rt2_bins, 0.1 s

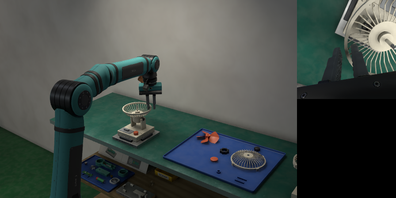R 711 265 161, 0 0 -100, -77 64 0, 18. Camera -291 -1006 863, 57 73 -38, 78 -63 -5

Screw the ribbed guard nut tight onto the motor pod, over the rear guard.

0 128 127 138 128 128 128 214
